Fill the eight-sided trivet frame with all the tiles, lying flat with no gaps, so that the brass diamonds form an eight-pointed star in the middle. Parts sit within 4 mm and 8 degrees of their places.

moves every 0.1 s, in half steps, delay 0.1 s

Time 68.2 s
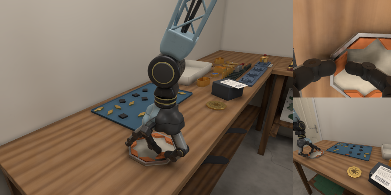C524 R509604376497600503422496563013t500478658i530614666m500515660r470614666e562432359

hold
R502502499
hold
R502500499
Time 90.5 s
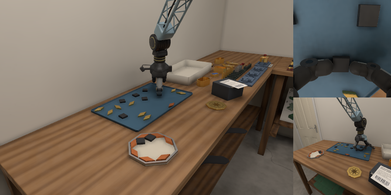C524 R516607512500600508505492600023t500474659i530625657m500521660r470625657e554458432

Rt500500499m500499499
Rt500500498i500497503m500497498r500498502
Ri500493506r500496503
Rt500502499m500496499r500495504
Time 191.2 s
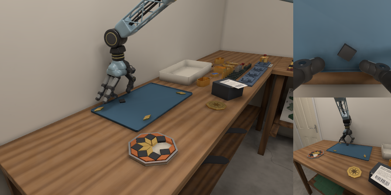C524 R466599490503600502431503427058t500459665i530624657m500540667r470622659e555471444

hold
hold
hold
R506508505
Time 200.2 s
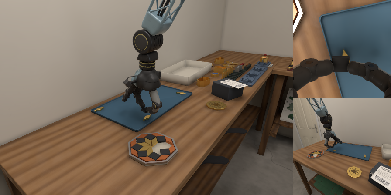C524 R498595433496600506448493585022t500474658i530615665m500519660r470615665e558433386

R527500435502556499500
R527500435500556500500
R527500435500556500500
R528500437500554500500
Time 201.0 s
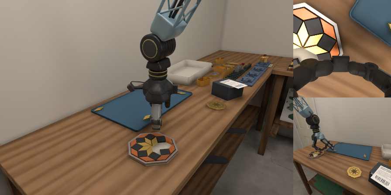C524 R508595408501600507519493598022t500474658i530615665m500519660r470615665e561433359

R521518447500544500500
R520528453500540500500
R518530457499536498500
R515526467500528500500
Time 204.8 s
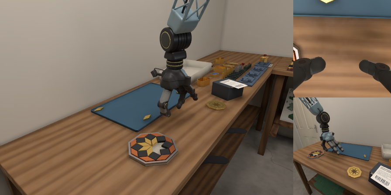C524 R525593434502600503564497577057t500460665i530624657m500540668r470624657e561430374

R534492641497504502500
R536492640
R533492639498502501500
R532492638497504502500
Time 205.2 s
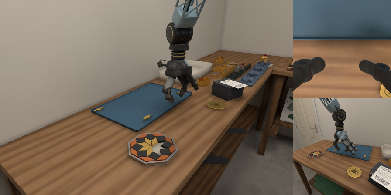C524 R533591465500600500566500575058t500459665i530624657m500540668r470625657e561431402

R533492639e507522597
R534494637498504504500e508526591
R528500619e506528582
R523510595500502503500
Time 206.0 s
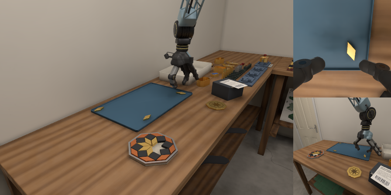C524 R542595504498600497568503573058t500459665i530624657m500540668r470625657e562442429

R501520502
R500508500
hold
hold
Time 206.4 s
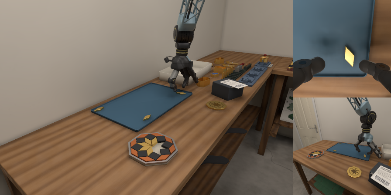C524 R542599505498600497568503573058t500459665i530624657m500540668r470625657e561443431

R494512492
R489522486
R492528486
R496522495
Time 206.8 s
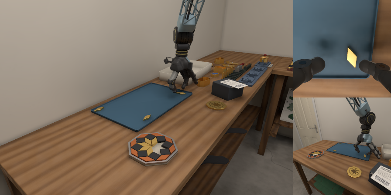C524 R541601503498600497568503573058t500459665i530625657m500540668r470625657e560445430

R501516502
R500510500
R499506498
R496502495
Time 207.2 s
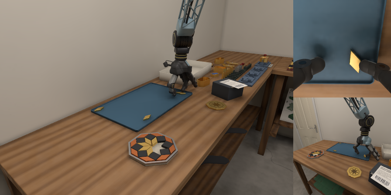C524 R541604503498600497568503573058t500459665i530625657m500540668r470625657e560447431

R491500492
R487500485
R483500480m500499500
R484500482
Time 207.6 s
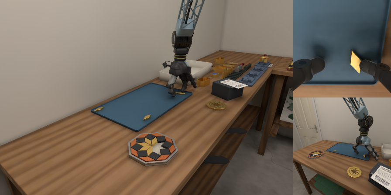C524 R539605501498600497568503573059t500459665i530625657m500540668r470625657e559447429

R489498488
R498494497m500498500
R500486500
R502476503m500499500
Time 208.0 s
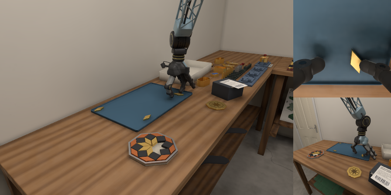C524 R537604499498600497568503573058t500459665i530625657m500539668r470625657e559446428

R505468506502500499500
R510464510503500498500
R511462512505500496500m500501500
R512464513505500496500
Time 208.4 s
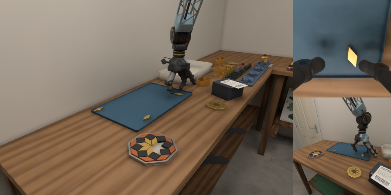C524 R538598500499600499568502573057t500459665i530625657m500539668r470625657e560442425

R510478510502500496500
R509496508502500496500
R505516506e488518497
R508528507503500498500
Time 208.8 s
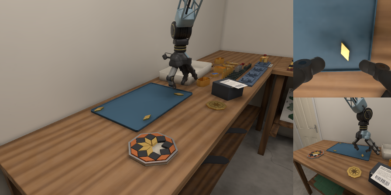C524 R540594503501600501568499573058t500459665i530625657m500540668r470625657e560442424

R508534507
R505528506502500499500
R504518505502500499500
hold
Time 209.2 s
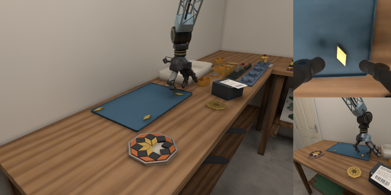C524 R542600504502600502568497573058t500459665i530625657m500540668r470625657e558445425

hold
hold
hold
R499502498t500503495m500496495
R499504498t500505493m500495493
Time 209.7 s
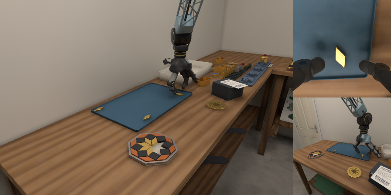C524 R542601504502600503568496573058t500459665i530625657m500540668r470625657e557446425

R500506500t500504493m500495493
R500506500m500496496
Rt500501498m500496498
R500504500t500501500m500495500
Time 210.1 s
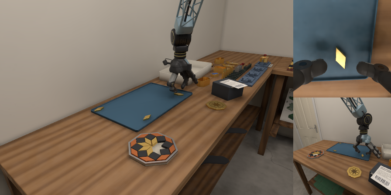C524 R542602504502600503568496573047t500464658i530625657m500534660r470625657e557447425

R500506500t500502501m500495500
R500506500500502500500t500503501m500495500
R500506500t500503501m500495500
R502506499t500503500m500495500
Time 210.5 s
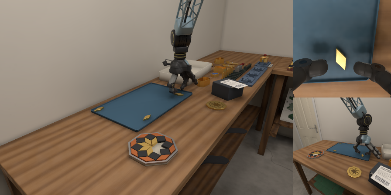C524 R541603504502600503568496573039t500466658i530625657m500528660r470625657e557448426

R502510499t500506500m500495500
R500514500m500495500
R500516500t500505500m500495500
R501516502t500504500m500495500
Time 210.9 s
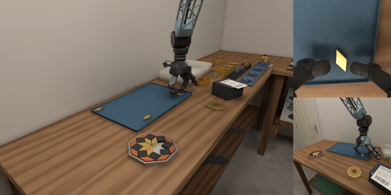C524 R542605504502600502569497573028t500471658i530625657m500522660r470625657e556449427

R501510502t500504500m500495500
R500506500t500504500m500495500
Rt500505500m500495500
Rt500505500m500495500
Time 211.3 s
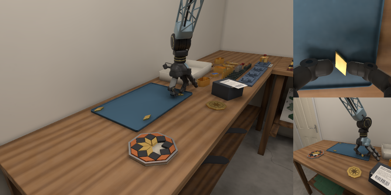C524 R542607504502600503569496573018t500475658i530625657m500516660r470625657e556450427

Rt500505499m500495500
Rt500505499m500501500
Rt500501499i500499501m500498499r500499501
Ri500496503m500497498r500495504
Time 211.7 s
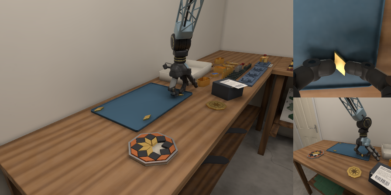C524 R542607504502600503569496573013t500478659i530624657m500514661r470625657e556450427

Rt500501499i500495505m500495498r500494505
Ri500494505r500494505
Ri500493505r500493505
R500494500i500496503
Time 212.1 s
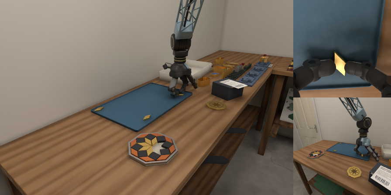C524 R542607504502600503569496573013t500478658i530619662m500514660r470619662e556450427

R500482500i500496503r500496503
R495468486500496500500
R489454461500492500500
R481452437500486500500
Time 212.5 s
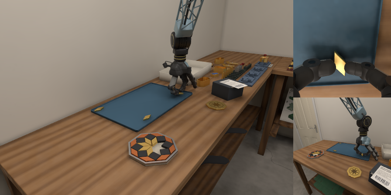C524 R541604503502600503568497573013t500478658i530615665m500514660r470614665e557448426

R475456419500482500500
R470472403499478498500
R465486382499472498500
R459496366500470500500e500472416
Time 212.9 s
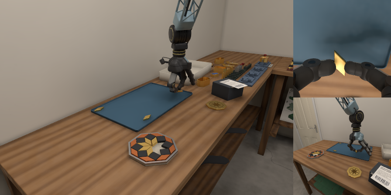C524 R536595485502600503557497582013t500478658i530614666m500514660r470614665e559436410

R457500360500468500500
R457500360500468500500
R457500360499468498500
R458500359499468498500
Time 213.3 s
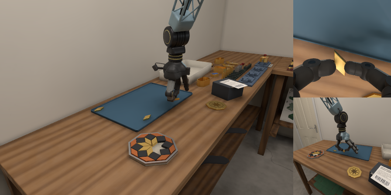C524 R528595461501600504540496592013t500478658i530614666m500514660r470614666e559432397

R458500359499468498500
R457500360498468501500
R457498360498468501500
R459502364498468501500e508498417
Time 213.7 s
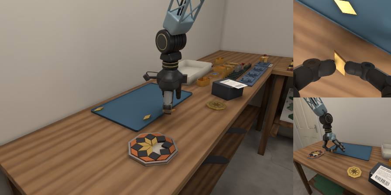C524 R518595429500600504515496599013t500478658i530614666m500514660r470614666e561429377

R461504370498470501500e507506418
R467514388500474500500e503512436
R472524411500480500500e495518456
R479530434498486501500
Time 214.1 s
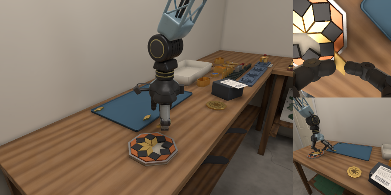C524 R511597404500600504495496600013t500478658i530614666m500514660r470614666e562431362

R484528452497490500500
R493520470497492500500
R497508485500496500500
hold
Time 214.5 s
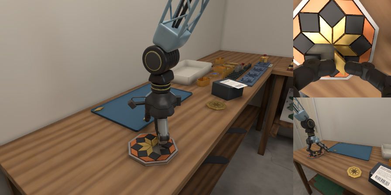C524 R508602395500600503488497599013t500478658i530614666m500514660r470614666e560435360

hold
hold
hold
R500500500
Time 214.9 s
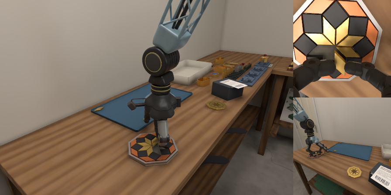C524 R508602395500600503488497599013t500478658i530614666m500514660r470614666e560434359

R500502500
R497506500
R497508500500498500500
R499510498
R500510500
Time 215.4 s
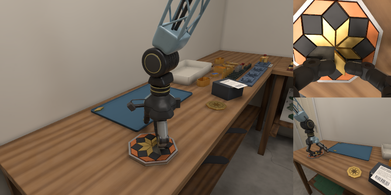C524 R508603395500600503488497599013t500478658i530614666m500514660r470614666e559436360

R501512502
R501510502
R502504503500502500500
hold
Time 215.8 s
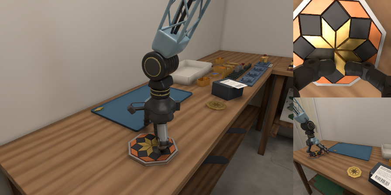C524 R508605395500600503488497599013t500478658i530614666m500514661r470614666e558437360

R501500502
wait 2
Rt500501500m500498499
R501500502498500501500t500500499m500499500
Rt500499500m500501500
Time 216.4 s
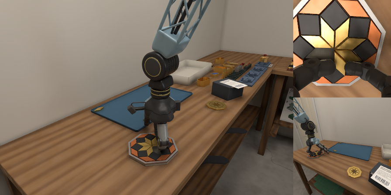C524 R508605395500600503488497599013t500478658i530614666m500514661r470614666e558437360

R501496502
R500486497t500498500i500502499m500504500r500502499
R498476501t500495500i500506495m500508500r500506495
R495466524501494502500t500492500i500508494m500511500r500508494
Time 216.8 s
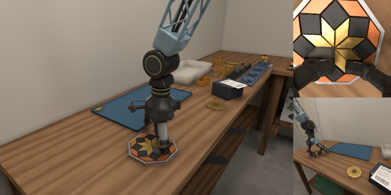C524 R508603395499600503489497599018t500476658i530617664m500517661r470616664e560435361

R490462547503490500500t500490500m500512500r500507494
R485462568503486500500t500489501i500509493m500512500r500505495
R481472579503482500500t500488506i500505496m500512502r500502498
R475484598504478499500t500488511i500504497m500512507r500505496
